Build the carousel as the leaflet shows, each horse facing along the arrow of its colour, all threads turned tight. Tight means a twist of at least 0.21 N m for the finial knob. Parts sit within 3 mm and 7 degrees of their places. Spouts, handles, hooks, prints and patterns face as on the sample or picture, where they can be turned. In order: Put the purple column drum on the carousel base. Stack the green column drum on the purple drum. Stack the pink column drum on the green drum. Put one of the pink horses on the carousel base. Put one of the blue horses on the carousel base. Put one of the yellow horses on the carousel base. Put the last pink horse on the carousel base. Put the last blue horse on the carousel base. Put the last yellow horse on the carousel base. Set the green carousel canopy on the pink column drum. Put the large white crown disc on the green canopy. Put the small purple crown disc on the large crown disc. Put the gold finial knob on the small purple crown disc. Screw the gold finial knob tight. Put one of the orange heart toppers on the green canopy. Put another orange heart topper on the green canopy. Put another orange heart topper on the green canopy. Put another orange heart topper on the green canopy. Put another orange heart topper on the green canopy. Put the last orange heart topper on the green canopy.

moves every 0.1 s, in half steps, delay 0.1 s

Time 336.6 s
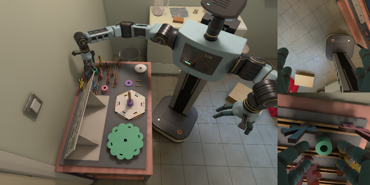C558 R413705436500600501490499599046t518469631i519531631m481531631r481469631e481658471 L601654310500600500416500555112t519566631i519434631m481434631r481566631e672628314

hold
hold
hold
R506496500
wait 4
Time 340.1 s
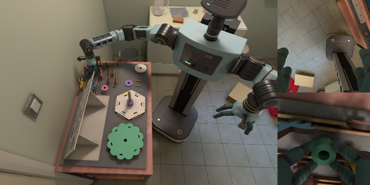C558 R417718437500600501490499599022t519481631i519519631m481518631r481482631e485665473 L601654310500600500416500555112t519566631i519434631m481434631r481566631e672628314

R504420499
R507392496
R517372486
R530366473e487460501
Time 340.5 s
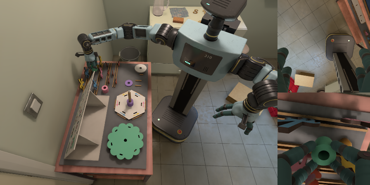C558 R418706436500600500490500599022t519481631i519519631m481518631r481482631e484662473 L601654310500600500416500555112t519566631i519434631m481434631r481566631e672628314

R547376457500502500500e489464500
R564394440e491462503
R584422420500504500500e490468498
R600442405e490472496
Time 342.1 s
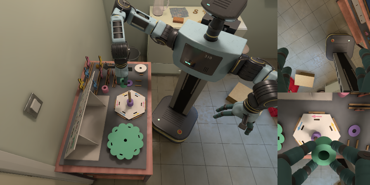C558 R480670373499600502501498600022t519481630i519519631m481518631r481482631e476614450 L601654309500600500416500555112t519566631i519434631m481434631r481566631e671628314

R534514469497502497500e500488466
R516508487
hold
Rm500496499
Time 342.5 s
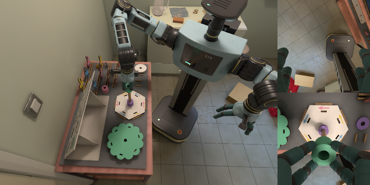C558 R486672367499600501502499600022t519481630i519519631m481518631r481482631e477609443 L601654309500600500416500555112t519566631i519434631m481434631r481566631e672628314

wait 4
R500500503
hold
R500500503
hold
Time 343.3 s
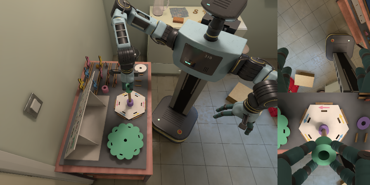C558 R486672367500600501502499600022t519481630i519519631m481518631r481482631e477610443 L601654309500600500416500555112t519566631i519434631m481434631r481566631e672628314

hold
R501514504
R503528503
R503540503
R501544501
R500546503
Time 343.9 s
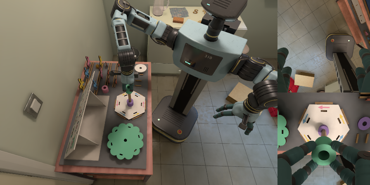C558 R486676367500600501502499600022t519481630i519519631m481518631r481482631e477610442 L601654309500600500416500555112t519566631i519434631m481434631r481566631e672628314

R500548503
R501558504
R501570501
R501578501500500500500
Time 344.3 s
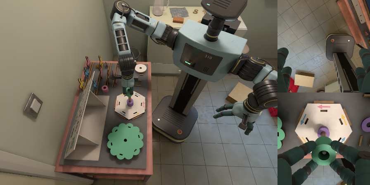C558 R486684367500600501502499600022t519481630i519519631m481518631r481482631e476612441 L601654309500600500416500555112t519566631i519434631m481434631r481566631e672628314

R501582501e490522476
R501576501e490522476
R503566503e492520480
R501552501e493516484
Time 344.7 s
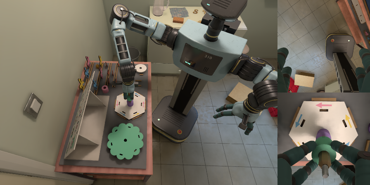C558 R486697367500600501502499600022t519481630i519519631m481518631r481482631e474615438 L601654309500600500416500555112t519566631i519434631m481434631r481566631e672628314

R500538503
R500522503
hold
hold
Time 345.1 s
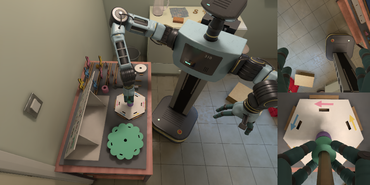C558 R486704367500600501502499600022t519481630i519519631m481518631r481482631e473617435 L601654309500600500416500555112t519566631i519434631m481434631r481566631e672628314

R503500503
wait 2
Rt500501500i500497499m500498500r500503499
R501498501t500499500i500501500m500501500r500499500
Rt500498500i500502500m500502500r500498500
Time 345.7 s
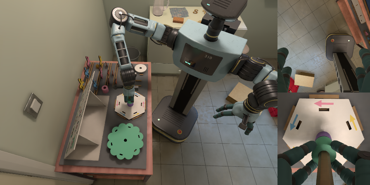C558 R486704367500600501502499600022t519481630i519519631m481518631r481482631e473617435 L601654309500600500416500555112t519566631i519434631m481434631r481566631e672628314

Rt500496500i500504500m500504500r500496500
R500496503t500489500i500511500m500512500r500488500
R500494503t500489500m500512500r500488500
R500482503t500493500m500509500r500491500
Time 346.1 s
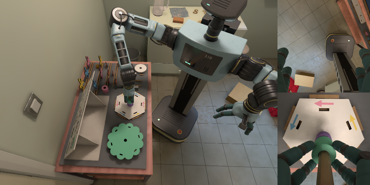C558 R486704367500600501502499600031t519476631i519523631m481522631r481478631e473617435 L601654309500600500416500555112t519566631i519434631m481434631r481566631e672628314

R501464501m500504500
R499430501500502500500
R496400504500504500500
R489380511499510501500
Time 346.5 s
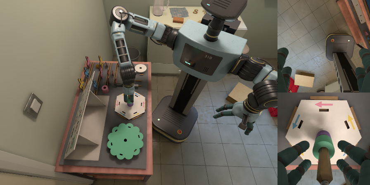C558 R486699367500600501503499600045t519469631i519531631m481531631r481469631e474616437 L601654309500600500416500555112t519566631i519434631m481434631r481566631e672628314

R477376520499520501500
R456386535496540501500e508500562
R433400549494562500500e505518571
R414416558493582501500e502534574
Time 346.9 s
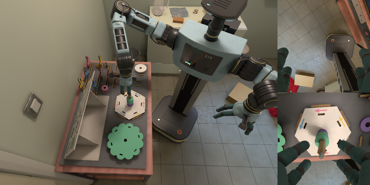C558 R482680370499600499513501599046t519469631i519531631m481531631r481469631e476613446 L601654309500600500416500555112t519566631i519434631m481434631r481566631e672628314

R404426565491596503500
R403432567491604506500
R406434567493608507500
R406436567496608510500
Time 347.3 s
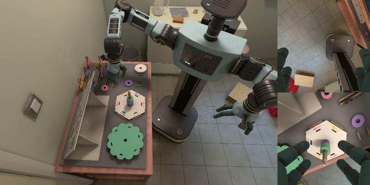C558 R468667379497600495557506582046t519469631i519531631m481531631r481469631e476619458 L601654310500600500416500555112t519566631i519434631m481434631r481566631e672628314

R407438565496608510500
R409452564497600511500
R414472558498590510500
R432514547500568508500
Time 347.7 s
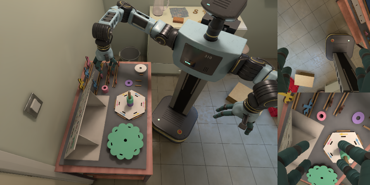C558 R453658389490599495593511536046t519469631i519531631m481531631r481469631e477623463 L601654309500600500416500555112t519566631i519434631m481434631r481566631e672628314

R450556535501548507500
R467602524500530506500
R477634517501520504500
R484654513500514503500
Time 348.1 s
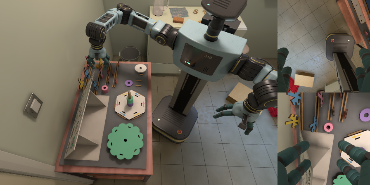C558 R443664396486599499599514505046t519469631i519531631m481531631r481469631e477629466 L601654309500600500416500555112t519566631i519434631m481434631r481566631e672628314

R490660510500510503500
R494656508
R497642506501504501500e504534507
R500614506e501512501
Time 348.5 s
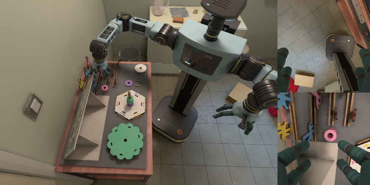C558 R440689397485599500599515499046t519469631i519531631m481531631r481469631e477643468 L601654310500600500416500555112t519566631i519434631m481434631r481566631e672628314

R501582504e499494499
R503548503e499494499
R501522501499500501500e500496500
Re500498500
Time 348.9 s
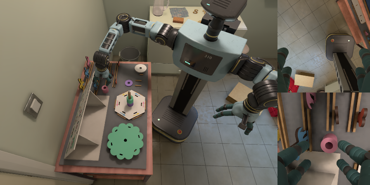C558 R440705398484599501599516498046t519469631i519531631m481531631r481469631e477644468 L601654309500600500416500555112t519566631i519434631m481434631r481566631e672628314

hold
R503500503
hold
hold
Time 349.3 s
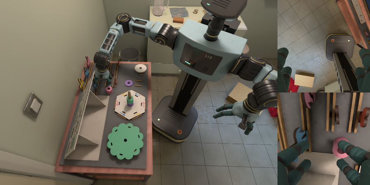C558 R440706397484599501599516498046t519469631i519531631m481531631r481469631e477644468 L601654310500600500416500555112t519566631i519434631m481434631r481566631e672628314

hold
R510504499t500501501i500497500m500497500r500503500
R518514493t500504500i500493499m500493499r500507499
R533528485t500501500i500498500m500498500r500502500e490460487
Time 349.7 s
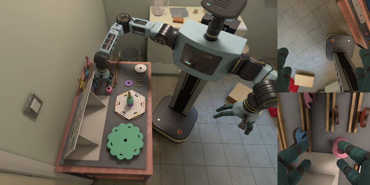C558 R440706397484599501599516498045t519469631i519531631m481531631r481469631e477644468 L601654310500600500416500555112t519566631i519434631m481434631r481566631e672628314

R544540479t500505499i500493499m500493499r500507499e488448473
R543550481t500501500i500501500m500501500r500499500
R534552483499500499500m500501500
R521546490i500502501
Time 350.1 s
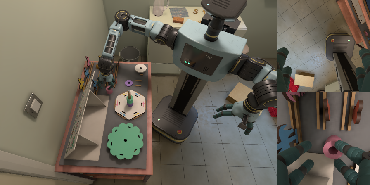C558 R445712395483599501599517498036t519473631i519525630m481525631r481475630e475637465 L601654310500600500416500555112t519566631i519434631m481434631r481566631e672628314

R511538497
hold
R503510503
hold
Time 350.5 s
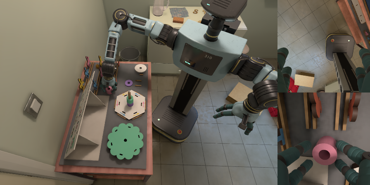C558 R448719393484599501599516498039t519473631i519527631m481527631r481472631e474633461 L601654309500600500416500555112t519566631i519434631m481434631r481566631e672628314

R501500501
hold
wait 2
Rt500505500i500494499m500496500r500504500
hold
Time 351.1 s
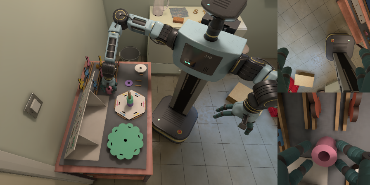C558 R448719393484599500599516498039t519473631i519527631m481527631r481472631e474633461 L601654309500600500416500555112t519566631i519434631m481434631r481566631e672628314

Ri500495499m500496500
Rt500505500i500495500m500496500r500504500
Rt500504500m500496500r500504500
Rt500504500i500496500m500496500
